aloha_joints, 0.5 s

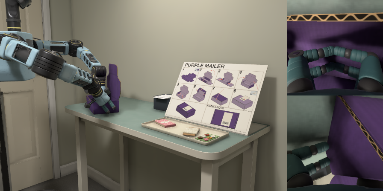R joints 71 54 -98 114 47 -36 -26, 499 -90 818, 48 47 -74, -33 88 34, 17, tips 19 -18 107, 19 15 108, -19 15 107, -19 -18 107. L joints 93 21 -117 91 97 -52 -17, 464 20 793, 2 -21 -98, -10 97 -21, 0, tips 19 3 106, 19 -6 107, -19 -5 107, -19 4 106. Torso joints 651. Base. Camera 345 -1423 1126, 24 95 -17, 97 -25 0
[1.623, 0.368, -2.044, 1.592, 1.685, -0.914, -0.304, 0.00, 0.019, 0.003, 0.106, 0.019, -0.006, 0.107, -0.019, -0.005, 0.107, -0.019, 0.004, 0.106, 1.234, 0.941, -1.705, 1.993, 0.817, -0.623, -0.455, 0.15, 0.019, -0.018, 0.107, 0.019, 0.015, 0.108, -0.019, 0.015, 0.107, -0.019, -0.018, 0.107, 0.651, 0.000, 0.000, 0.000]

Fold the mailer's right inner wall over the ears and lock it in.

[1.615, 0.365, -2.048, 1.583, 1.681, -0.909, -0.310, 0.00, 0.019, -0.007, 0.098, 0.019, 0.012, 0.091, -0.019, 0.013, 0.092, -0.019, -0.012, 0.092, 1.360, 0.866, -1.727, 2.002, 0.960, -0.874, -0.405, 0.29, 0.019, -0.024, 0.109, 0.019, 0.025, 0.109, -0.019, 0.024, 0.109, -0.019, -0.024, 0.108, 0.651, 0.000, 0.000, 0.000]
